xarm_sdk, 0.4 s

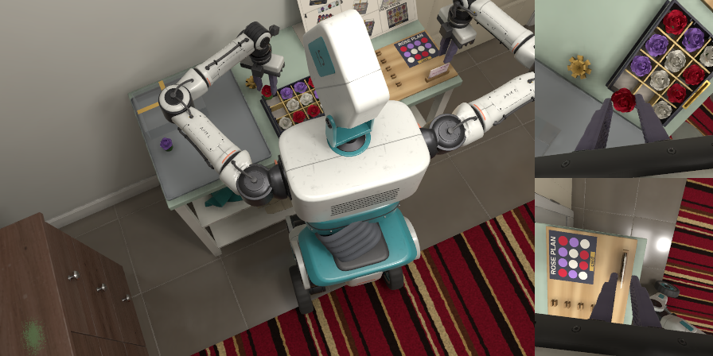R 413 -447 127, 0 0 -100, -99 -15 0, 22. L 474 133 123, -1 1 -100, -59 -81 0, 40. Base. Camera -426 207 1461, 40 0 -92, -24 -96 -11
right.set_servo_cartesian([412.8, -447.4, 127.0, -179.9, 0.2, -81.3])
right.set_gripper_position(148)
left.set_servo_cartesian([474.2, 133.2, 122.8, 179.9, 0.7, -35.9])
left.set_gripper_position(263)
base.move(0.0, 0.0, 0.0)

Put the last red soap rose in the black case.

right.set_servo_cartesian([412.6, -447.3, 127.1, -179.9, 0.2, -81.3])
left.set_servo_cartesian([479.2, 119.4, 117.2, 179.9, 0.1, -35.9])
left.set_gripper_position(236)
